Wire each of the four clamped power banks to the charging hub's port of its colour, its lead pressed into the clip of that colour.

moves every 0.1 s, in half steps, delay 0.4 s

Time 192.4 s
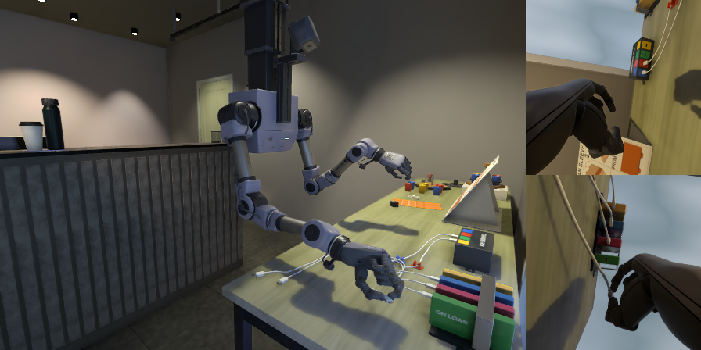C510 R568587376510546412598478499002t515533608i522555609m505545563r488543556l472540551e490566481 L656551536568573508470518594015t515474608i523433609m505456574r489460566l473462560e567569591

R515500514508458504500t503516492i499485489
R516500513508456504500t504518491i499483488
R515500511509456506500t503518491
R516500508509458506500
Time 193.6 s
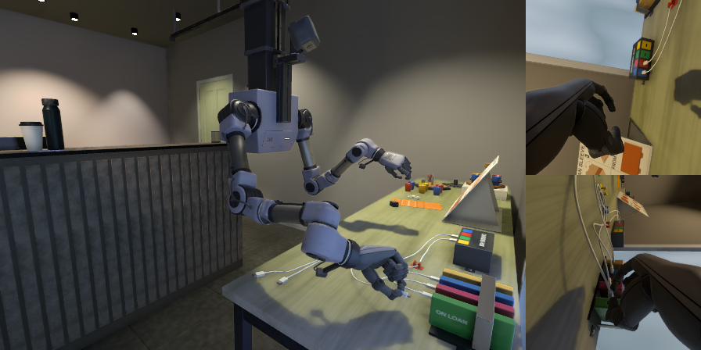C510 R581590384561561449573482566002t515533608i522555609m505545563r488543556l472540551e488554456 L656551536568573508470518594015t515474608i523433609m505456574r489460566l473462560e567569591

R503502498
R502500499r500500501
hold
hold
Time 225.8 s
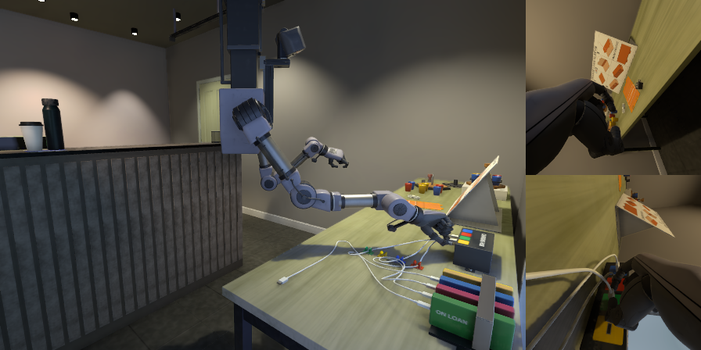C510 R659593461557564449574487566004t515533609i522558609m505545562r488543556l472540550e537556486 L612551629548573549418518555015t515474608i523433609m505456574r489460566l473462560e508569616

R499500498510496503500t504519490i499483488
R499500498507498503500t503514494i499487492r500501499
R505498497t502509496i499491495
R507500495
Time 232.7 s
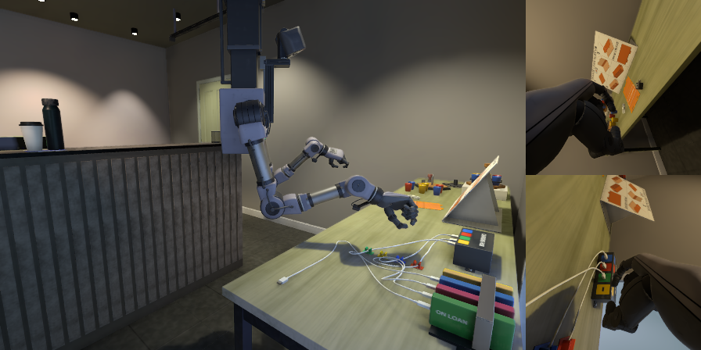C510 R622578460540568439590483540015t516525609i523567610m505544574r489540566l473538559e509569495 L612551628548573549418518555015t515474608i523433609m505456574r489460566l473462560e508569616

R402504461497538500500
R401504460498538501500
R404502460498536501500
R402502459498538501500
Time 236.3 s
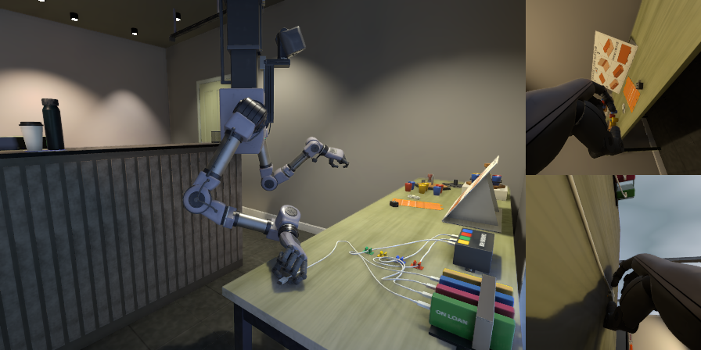C510 R514602418449566445559481422015t514526608i523567610m505544574r489540566l473538559e445556467 L612551628548573549418518555015t515474608i523433609m505456574r489460566l473462560e508569616

Rt501505500i499495500
Ri499495500
Ri500495500
Rt501501500i500495500
Rt500502500i499495500
Rt500499500i500499499
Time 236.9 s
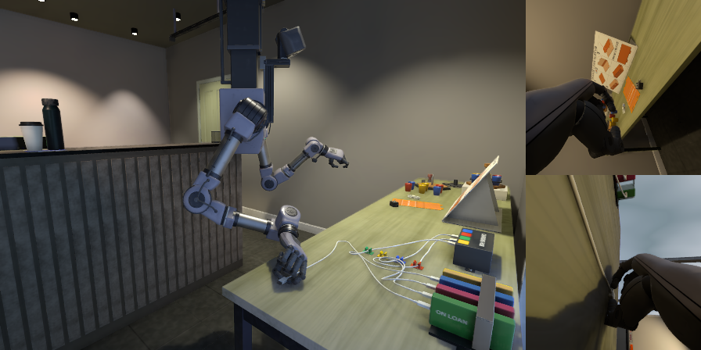C510 R514602418449566445559481422008t515530608i522563610m505544574r489540566l473538559e445556467 L612551628548573549418518555015t515474608i523433609m505456574r489460566l473462560e508569616

Rt501507497i499493496m500500499r500500499l500500499
Rt502514493i499486491m500500497r500500497l500500497
Rt503517491i499485490
R500500500t502514494i499487492m500500497r500500497
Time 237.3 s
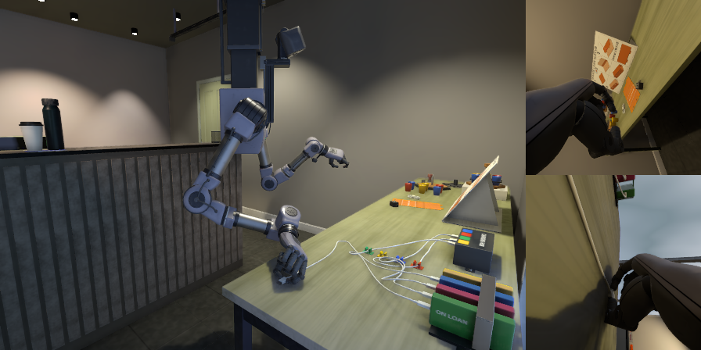C510 R514602417449566445559481422005t515531609i522558610m505544574r489540566l473538559e445556467 L612551628548573549418518555015t515474608i523433609m505456574r489460566l473462560e508569616

Rt502511496i499489495m500500497r500500497l500500498
Rt501509497i499491496m500500497l500500498
R500502500m500500497r500500497l500500498
Rt502511495i499489494m500500497r500501497l500501498
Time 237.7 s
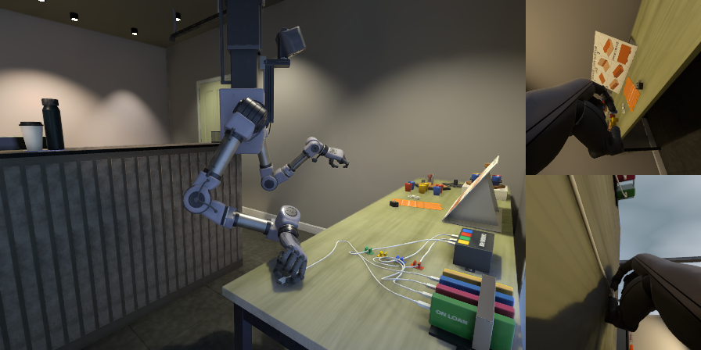C510 R514602417449566445559481422004t515532607i522558609m505544571r489540563l473538557e445556467 L612551628548573549418518555015t515474608i523433609m505456574r489460566l473462560e508569616

Rt502510496i499490495m500500497l500501498
Rt502512495i499488493m500500497r500501498l500501498
Rt503514494i499487492m500500497r500501498l500501498
Rt503516492i499485490
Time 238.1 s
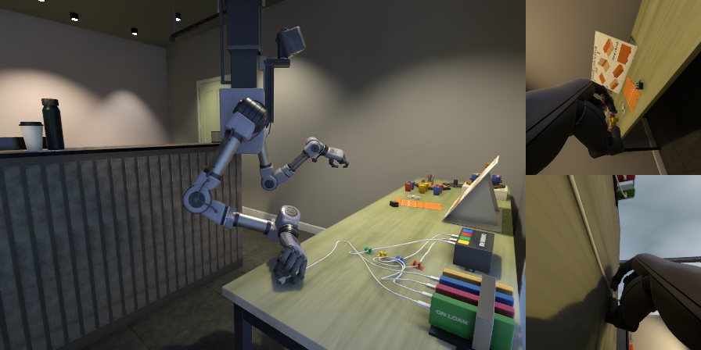C510 R514602418449566445559481422004t515532608i522557610m505544568r489540560l473538554e445556467 L612551628548573549418518555015t515474608i523433609m505456574r489460566l473462560e508569616

Rt504518491i499483489m500501498r500501499l500501499
R500498500498502501500t504520490i499482488r500501499l500501499
R500492500498502504500t504521489i499481487
R500476500493500507500t503519491i499482489
R501452502486498515500t502514494i499486492r500501499
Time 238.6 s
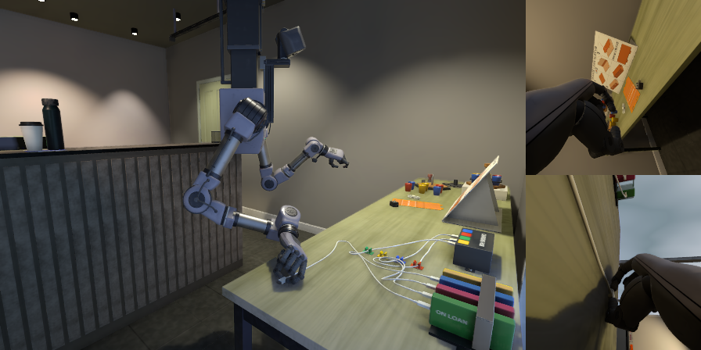C510 R514602418449566445559481422004t515532608i522557609m505544563r488542556l472539552e445556468 L612551628548573549418518555015t515474608i523433609m505456574r489460566l473462560e508569616

R501434502481500518500t501509496i499490495m500500499
R504422502479500522500t502511495i499489493
R503426500481500521500t502513494i499487492
R500448500484500516500t503515493i499485491m500500501r500500501
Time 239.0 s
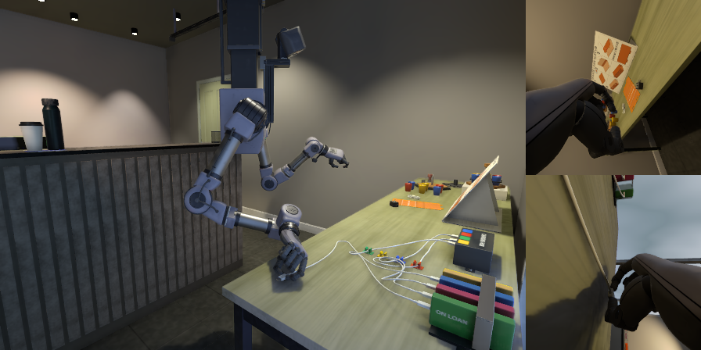C510 R513598417446562443559480422004t515532608i522557610m505545562r488543556l472540551e445557468 L612551628548573549418518555015t515474608i523433609m505456574r489460566l473462560e508569616

R500470500490500510500t503517491i499484489
R500488500t503516492i499484490
Rt502511495i499489493m500500499
R500500500t502510496i499490494m500500499
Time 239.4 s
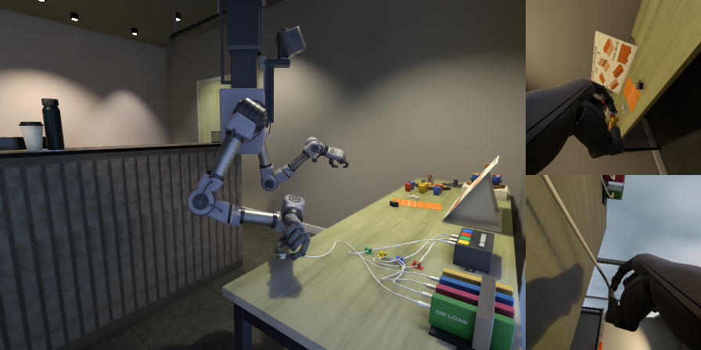C510 R514582418438545435563478425004t515532608i522557610m505545562r488544555l472540551e448558468 L612551628548573549418518555015t515474608i523433609m505456574r489460566l473462560e508569616

hold
R507500503500498500500m500500501
R518498505503490500500
R535494507507478500500
R554490511513466501500
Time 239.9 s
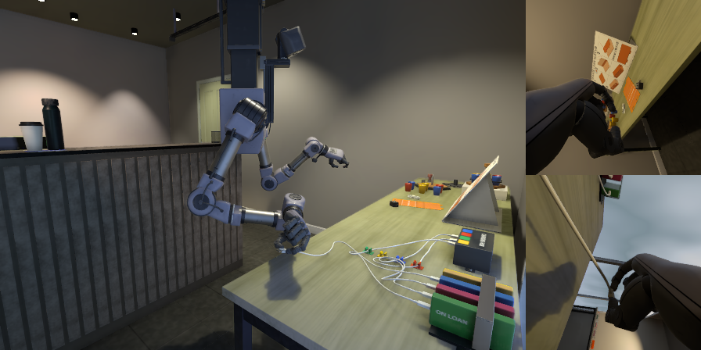C510 R514579417437541434563478426004t515532608i522557610m505545562r488544556l472540551e448559467 L612551628548573549418518555015t515474608i523433609m505456574r489460566l473462560e508569616

R568488513516456501500i499489493
R574488514517452500500
R575488513516450501500t503513494i499487492
R577488512514450502500t503515493i499485491
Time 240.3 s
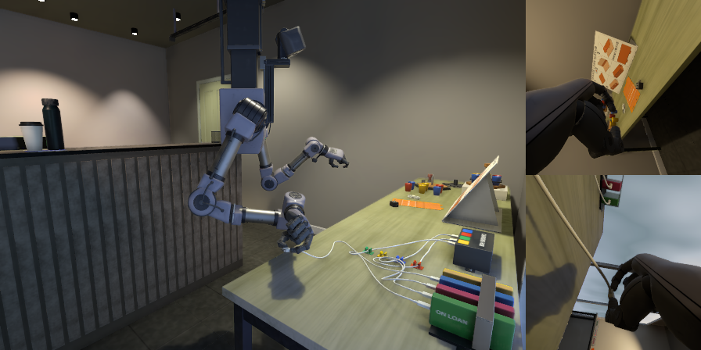C510 R518579418442542430569480431004t515532608i522557610m505545563r488544556l472540551e448559469 L612551628548573549418518555015t515474608i523433609m505456574r489460566l473462560e508569616

R581488511513450505500t504517491i499484489
R584486512512450506500t504519490i499482487
R585488509512450506500t504521489i499480486
R585488509510450508500
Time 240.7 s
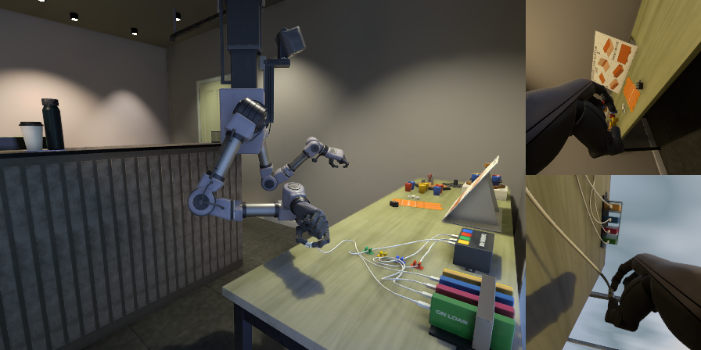C510 R534577421468551420589488456004t515532608i522557610m505545563r488544556l472540551e448559468 L612551628548573549418518555015t515474608i523433609m505456574r489460566l473462560e508569616

R584490512509450509500
R585496516509450509500
R588502521506450508500
R588508524503450508500
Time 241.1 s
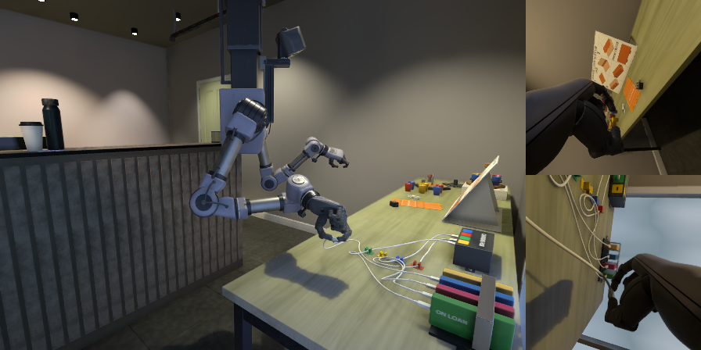C510 R553574423495557418599495490004t515532608i522557610m505545563r488544556l472540551e452557459 L612551628548573549418518555015t515474608i523433609m505456574r489460566l473462560e508569616

R588512528503450508500
R583512527501450509500
R571510524500448507500
R546508517499450508500
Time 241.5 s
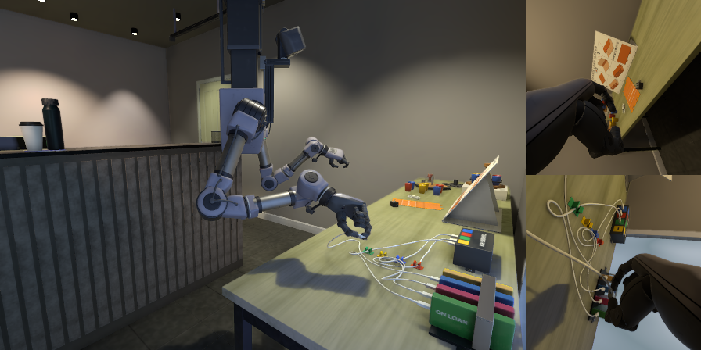C510 R573573427520561424596501527004t515532608i522557610m505545563r488544556l472540551e462556448 L612551628548573549418518555015t515474608i523433609m505456574r489460566l473462560e508569616

R520508511495450511500
R503508508492450510500
R493508505492450510500
R490506502494450509500
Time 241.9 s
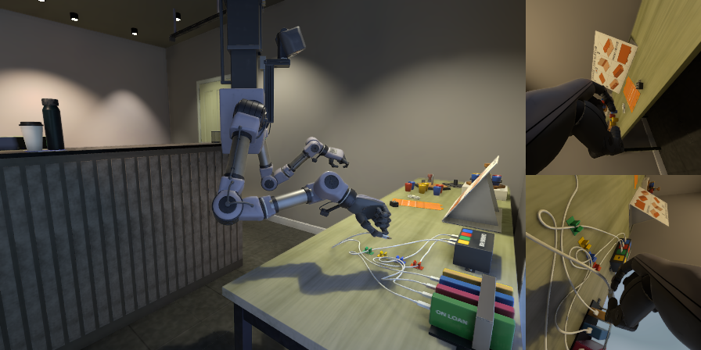C510 R591576433543563436579507560004t515532608i522557610m505545563r488544556l472540551e474557445 L612551628548573549418518555015t515474608i523433609m505456574r489460566l473462560e508569616

R491506501492448510500
R492506503494450512500
R493508505494450512500
R492506503491450511500
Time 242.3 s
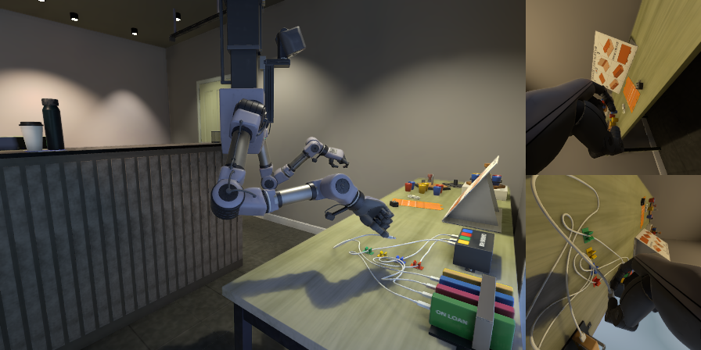C510 R594577436559564451552515584004t515532608i522557610m505545563r488544556l472540551e475545429 L612551628548573549418518555015t515474608i523433609m505456574r489460566l473462560e508569616

R492506503494452509500
R495504503499454508500
R495506503508456504500
R493506505518462497500
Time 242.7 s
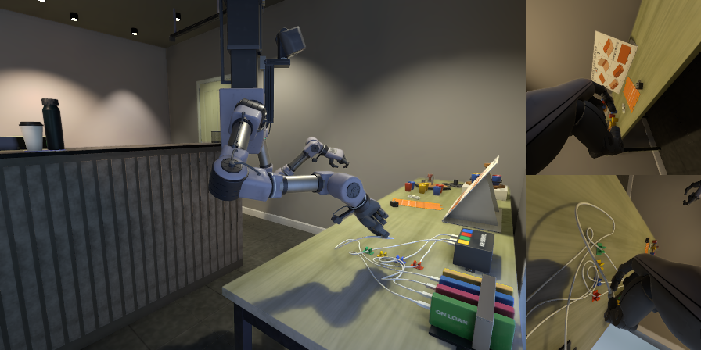C510 R593578438569567472516523596004t515532608i522557610m505545563r488544556l472540551e478528415 L612551628548573549418518555015t515474608i523433609m505456574r489460566l473462560e508569616

R492506503527466493500
R494506502531470493500
R498508504536470492500
R497508507536472492500t503519490i498482487
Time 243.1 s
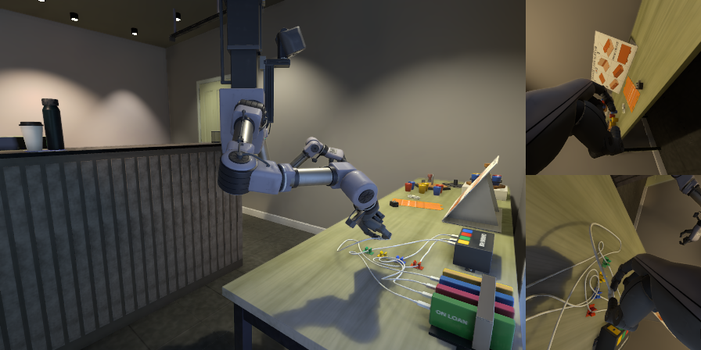C510 R592580439572569496482524595004t515532608i522557610m505545563r488544556l472540551e484524413 L612551628548573549418518555015t515474608i523433609m505456574r489460566l473462560e508569616

R496508505535472490500t503516493i499484490
R497510502535472490500t503515493i499485490m500500499
R499512506533472491500i499484490
R502512510531472493500t503518491i499483488
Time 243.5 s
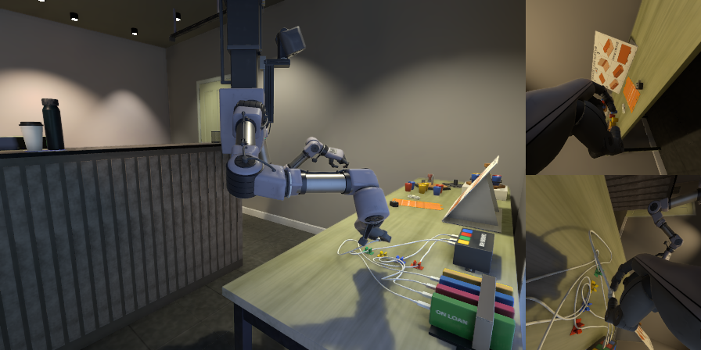C510 R590581441573563528461505592004t515532608i522557610m505545563r488544556l472540551e490529415 L612551628548573549418518555015t515474608i523433609m505456574r489460566l473462560e508569616

R511516519524478495500t503520490i498481487
R525522532513486501500t504521489i499480486m500500501
R536528543501492504500
R546532551495496506500
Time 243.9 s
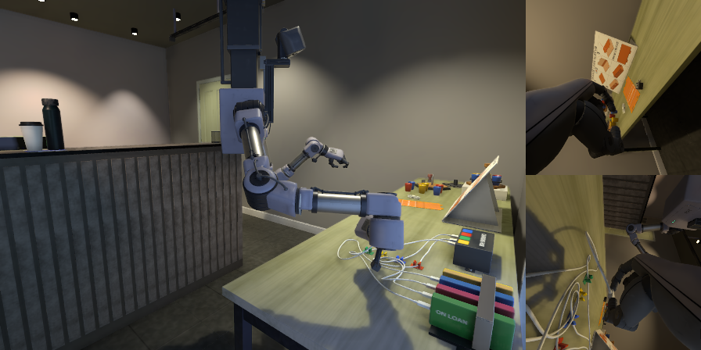C510 R590582443568546557442486580004t515532608i522557610m505545562r488544556l472540551e501539423 L612551628548573549418518555015t515474608i523433609m505456574r489460566l473462560e508569616

R545532549491500509500t503519490i498482487
R542530546490500510500t503516492i499484489m500500499
R535526536488500511500t503518491i499483488
R528522529490500510500t504520490i499481487
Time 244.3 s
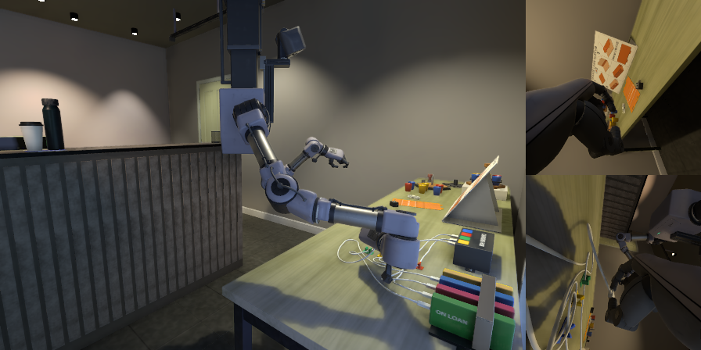C510 R594586450561537570432478570004t515532608i522557610m505545563r488544556l472540551e516544433 L612551628548573549418518555015t515474608i523433609m505456574r489460566l473462560e508569616

R521518522490500507500t503515493i499485490
R514512517492500506500t502510495i499489493r500500499
R509506509495502503500t502509496i499490494
hold
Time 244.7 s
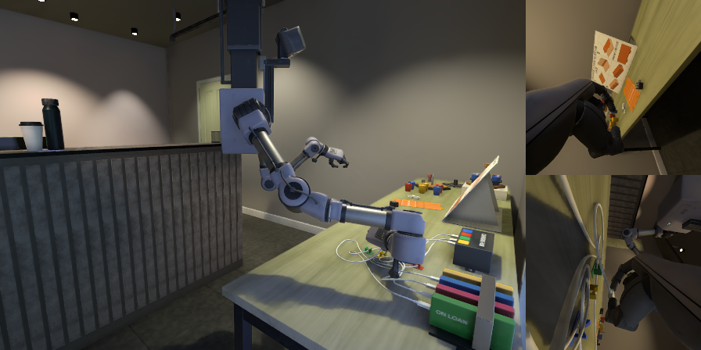C510 R603593460558546568433478571004t515532608i522557610m505545562r488544556l472540551e526546442 L612551628548573549418518555015t515474608i523433609m505456574r489460566l473462560e508569616

Rt502510496
hold
hold
R500500500497500500500
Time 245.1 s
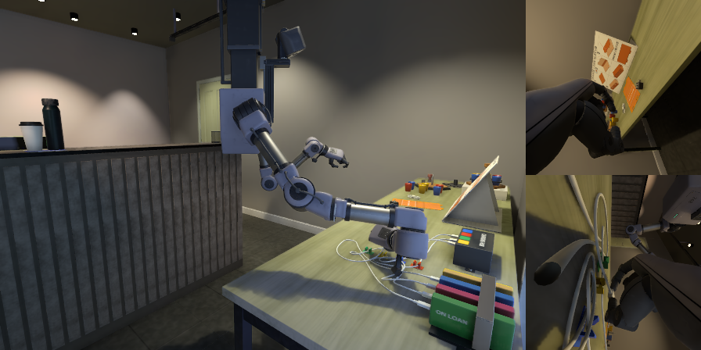C510 R606596463556552565435479573004t515532608i522557610m505545562r488544555l472540551e529547446 L612551628548573549418518555015t515474608i523433609m505456574r489460566l473462560e508569616

R500502500494498502500
R502504499488498501500
R503504498486498500500
R502508499487498502500
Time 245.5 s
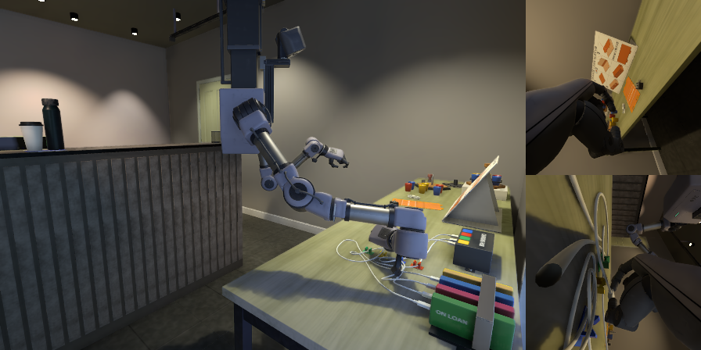C510 R606596463556552565435479573004t515532608i522557610m505545562r488543555l472540551e529547446 L612551628548573549418518555015t515474608i523433609m505456574r489460566l473462560e508569616

R500512500490500502500
R500516500494500502500
R498518501496500501500
R501514502
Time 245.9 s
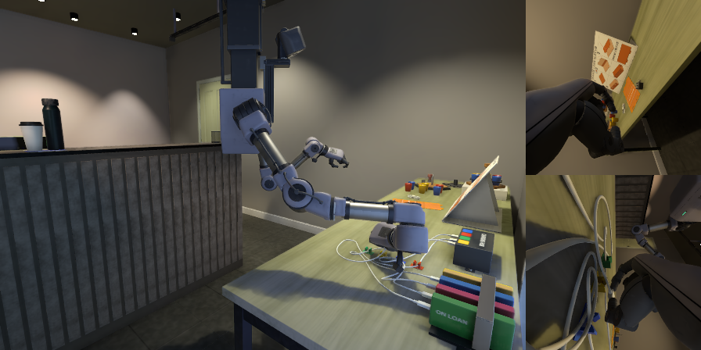C510 R606597463555558561434485574004t515532608i522557610m505545562r488543555l472540551e528548446 L612551628548573549418518555015t515474608i523433609m505456574r489460566l473462560e508569616

R500510500498500501500
R503506500498504504500i499489493m500500501r500500501
R506504501498510504500t504513494i499487491
R510502503496518505500t504515493i499484491
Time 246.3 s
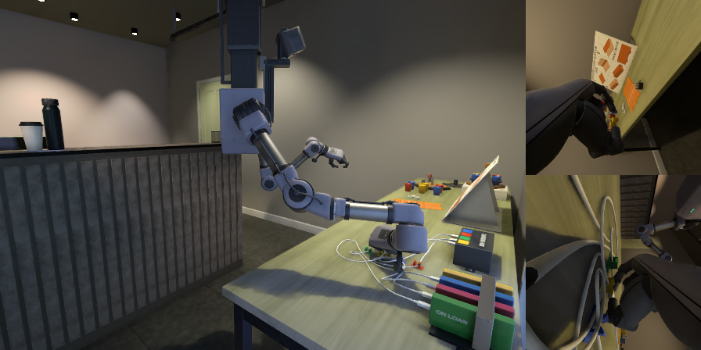C510 R606600463554561558434488574004t515532608i522557610m505545562r488543555l472540551e528549448 L612551628548573549418518555015t515474608i523433609m505456574r489460566l473462560e508569616

R513500505495524506500t504517492i499483489
R518498505495530506500t504519490i498481487
R521494505498534504500t504522488i498479485
R522492504501534502500t504520490i499481487
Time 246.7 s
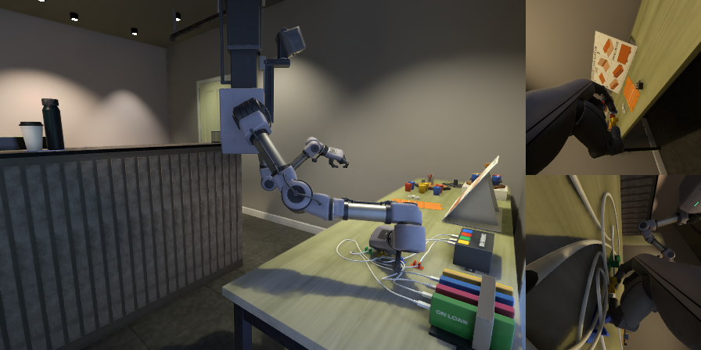C510 R607601463556563554438488578004t514532608i522557610m505545563r488543556l472540551e527550448 L612551628548573549418518555015t515474608i523433609m505456574r489460566l473462560e508569616

R524490503502534499500t504518491i499483488
R527490503500534497500t503513494i499486492m500500499r500500499
R527490503500534497500t503511496i499489494
R528488502500534497500
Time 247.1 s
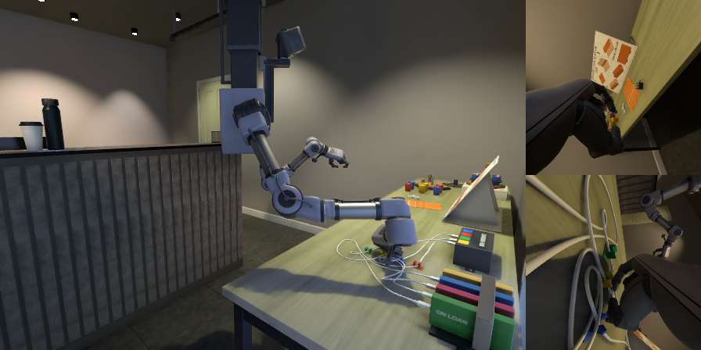C510 R612601463563567538458489590004t514532608i522557610m505545563r488544556l472540551e520553447 L612551628548573549418518555015t515474608i523433609m505456574r489460566l473462560e508569616

R530486501500534497500t503513494i499487492
R529488499500534497500t503515493i499485491m500500501r500500501
R526488499500530497500t503517491i499484489
R520490501500522497500t503515493i499485491
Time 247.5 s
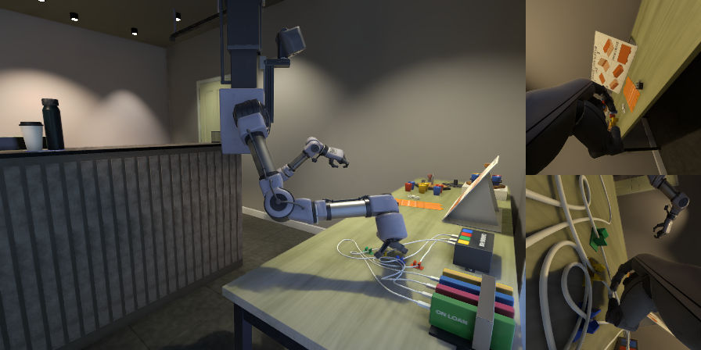C510 R618599463572567521482489598004t514532609i522557611m505545562r488543555l472540551e513556448 L612551628548573549418518555015t515474608i523433609m505456574r489460566l473462560e508569616

R513492501500514497500t503514493i499486491
R506496498500508497500t502511495i499489493m500500499
hold
hold
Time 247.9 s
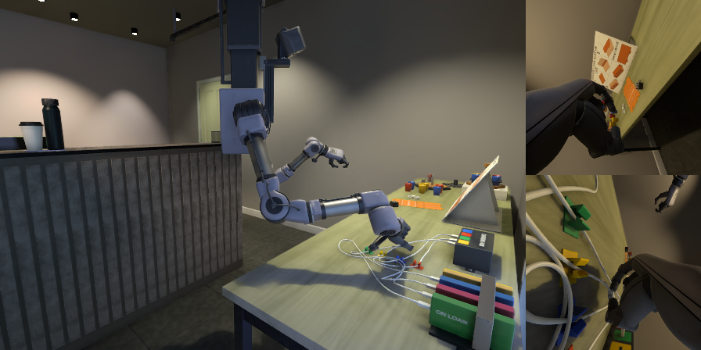C510 R624596462575566504505488599004t514532609i522557611m505545563r488543556l472540551e510559451 L612551628548573549418518555015t515474608i523433609m505456574r489460566l473462560e508569616

Rt503511495
R501500502
R507498503501506502500
R514494502503514500500
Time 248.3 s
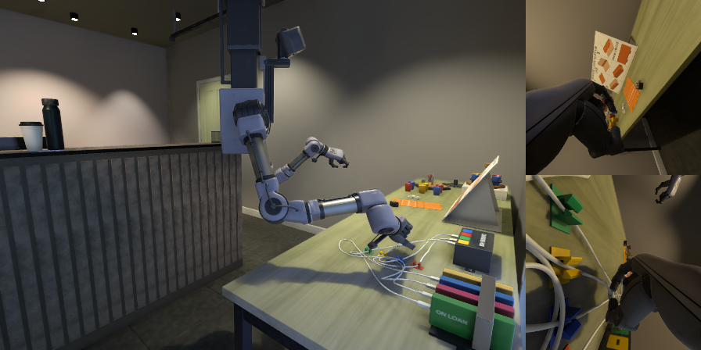C510 R625595462576564500510488599004t514532609i522557611m505545562r488544556l472540551e509560453 L612551628548573549418518555015t515474608i523433609m505456574r489460566l473462560e508569616

R525488504504524499500
R536484506506534501500
R545480508507540503500t503512495i499488493m500500501
R546480507507544503500
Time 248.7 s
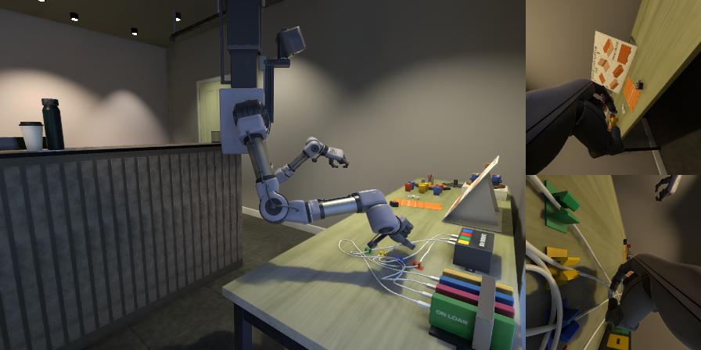C510 R626595462576565498513488598004t514532609i522557611m505545562r488544556l472540551e509560453 L612551628548573549418518555015t515474608i523433609m505456574r489460566l473462560e508569616

R544484501506544501500t503514493i499486491
R541492496504544499500t503516492i499484490
R540500491503544500500t504518491i499483489
R538506485500542500500t504520490i499481487
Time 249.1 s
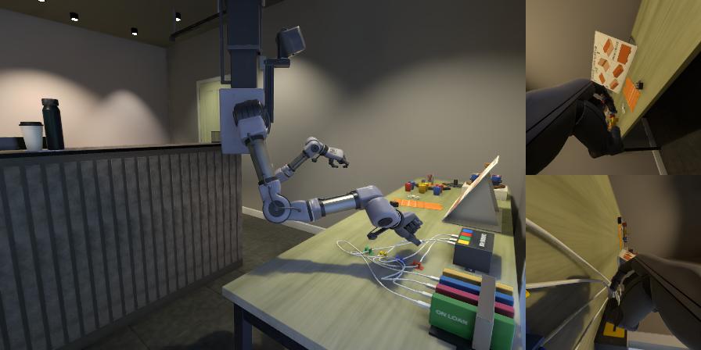C510 R634591463573566482537483591004t514532609i522557611m505545562r488544556l472540551e512563462 L612551628548573549418518555015t515474608i523433609m505456574r489460566l473462560e508569616

R536510482499534498500t504522488i498479485
R532512480499524498500
R527512479
R522508482498504501500
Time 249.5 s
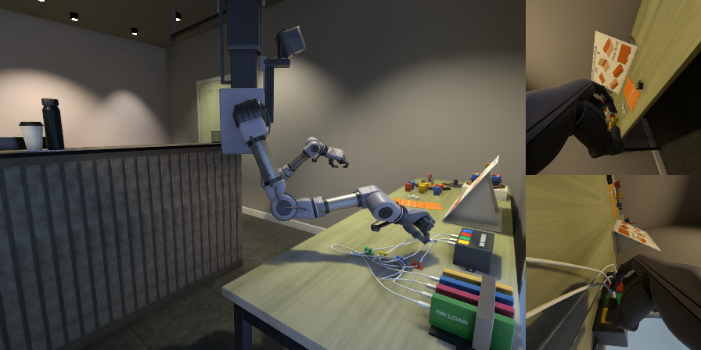C510 R643590461563568463564481574004t514532609i522557611m505545563r488544556l472540551e519565476 L612551628548573549418518555015t515474608i523433609m505456574r489460566l473462560e508569616

R514504485t504518491i499483489m500500499
R509502491t503513494i499487492r500500499l500501499
Rt503511495i499489493
hold
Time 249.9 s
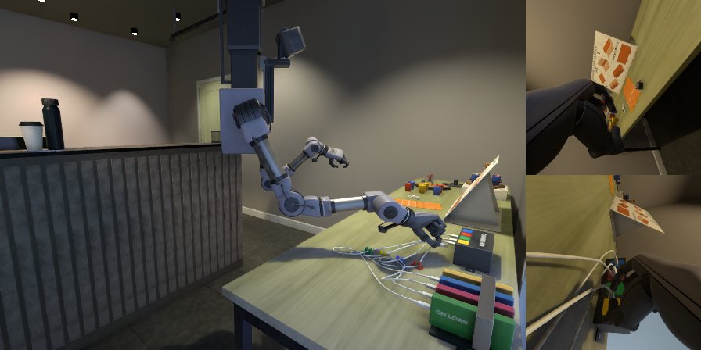C510 R649593456558567454574480564004t514532609i522557611m505545563r488544556l472540551e525562481 L612551628548573549418518555015t515474608i523433609m505456574r489460566l473462560e508569616

Rl500500501
hold
hold
R502500499503498500500
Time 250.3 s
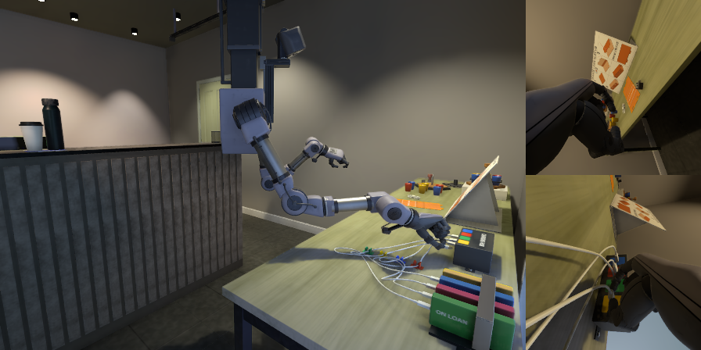C510 R650593455557568453574481564004t514532609i522557611m505545562r488543555l472541550e528561480 L612551628548573549418518555015t515474608i523433609m505456574r489460566l473462560e508569616

R503498498506498501500
R504498495506498501500
R504498495
R504500495503498500500
R505500497
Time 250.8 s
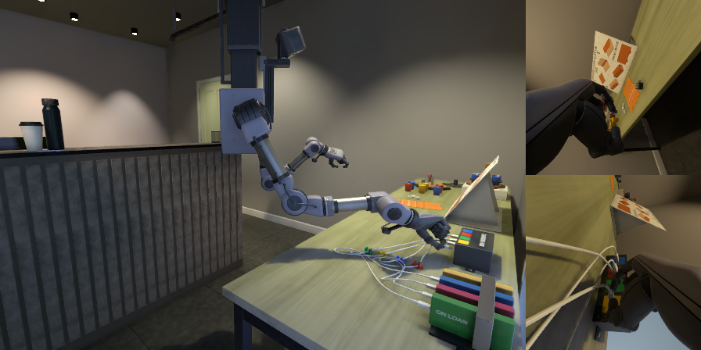C510 R650593455557568454574481564004t514532609i522557611m505545562r488543555l472541551e528561479 L612551628548573549418518555015t515474608i523433609m505456574r489460566l473462560e508569616

R507500495
R507500495
hold
Rt503513494i499487493m500500501r500500501
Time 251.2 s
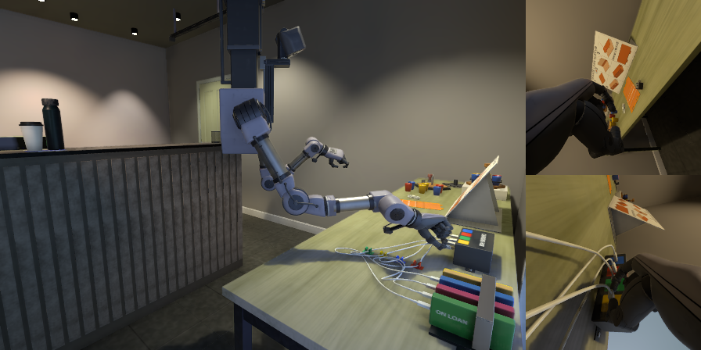C510 R651593454558570457573479565004t514532609i522557611m505545562r488543555l472541551e529560477 L612551628548573549418518555015t515474608i523433609m505456574r489460566l473462560e508569616

Rt504515493i499486491
Rt504518492i499484490
Rt504520489i498481487
R503498498t504522488i498480486
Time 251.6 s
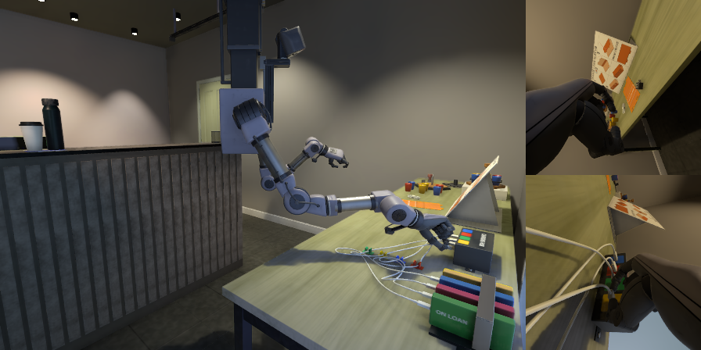C510 R652593453558570458573479565004t514532609i522557610m505545562r488543555l472541551e530560477 L612551628548573549418518555015t515474608i523433609m505456574r489460566l473462560e508569616

hold
R504498495
hold
R505498494
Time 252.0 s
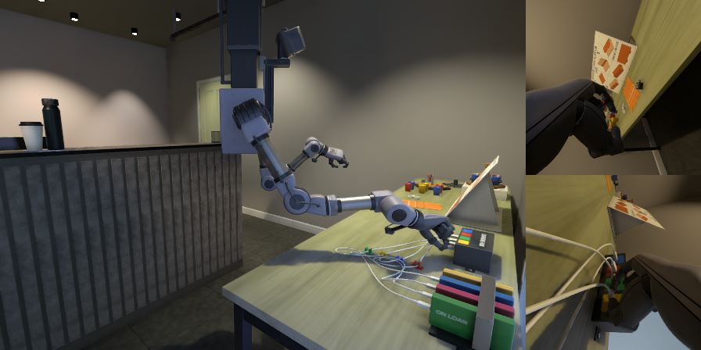C510 R652593453558570458573479565004t514532609i522557610m505545563r488544556l472541551e530560477 L612551628548573549418518555015t515474608i523433609m505456574r489460566l473462560e508569616

R509498491
R512496489
R512496486
R512496486
hold
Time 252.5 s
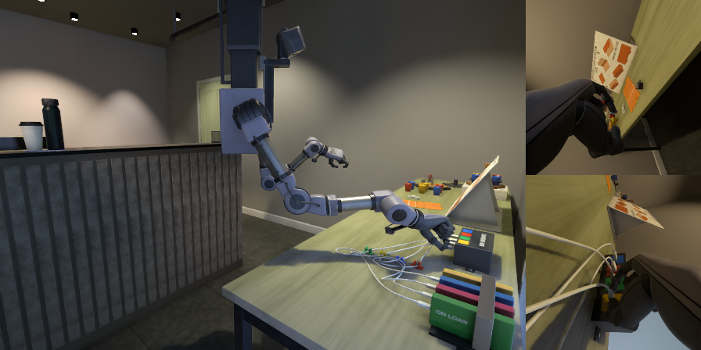C510 R652593453558570458573479565004t514532609i522557610m505545563r488544556l472541551e530559477 L612551628548573549418518555015t515474608i523433609m505456574r489460566l473462560e508569616

hold
hold
hold
hold
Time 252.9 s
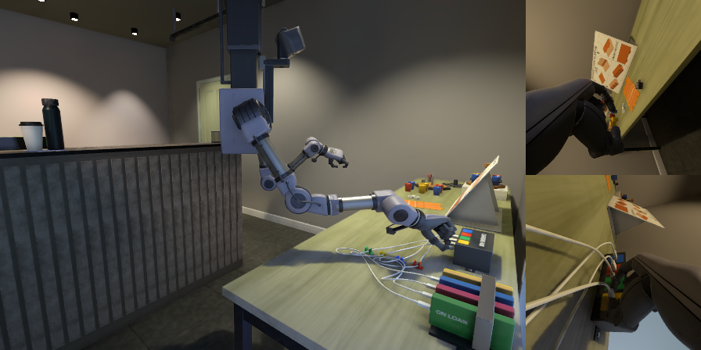C510 R653593452557570458573479565004t515532608i522557610m505545563r488544556l472541551e531559476 L611551629548573549418518555015t515474608i523433609m505456574r489460566l473462560e508569616

hold
R510496490
R512496489
R514496485
R517494483
R519494482
R519494479
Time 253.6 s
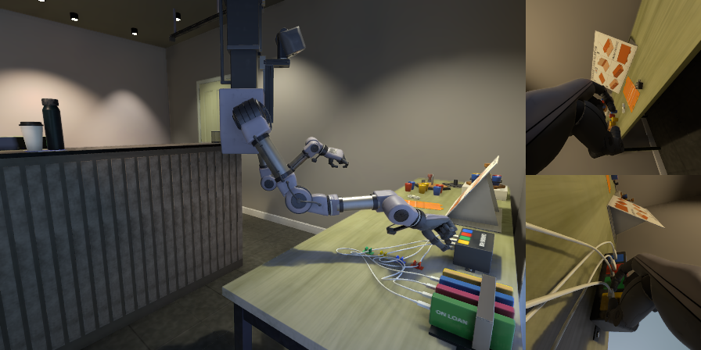C510 R653593452557570458573479565004t515532608i522557610m505545563r488544556l472541551e532558476 L612551629548573549418518555015t515474608i523433609m505456574r489460566l473462560e508569616

R519494482
hold
hold
hold
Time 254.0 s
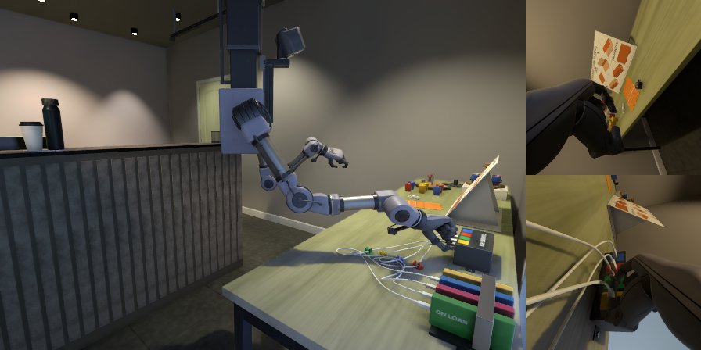C510 R654593452557570458573479565004t515532608i522557610m505545563r488544556l472541551e533558476 L611551629548573549418518555015t515474608i523433609m505456574r489460566l473462560e508569616

R516492481
R519490479
R521488478
R521488478
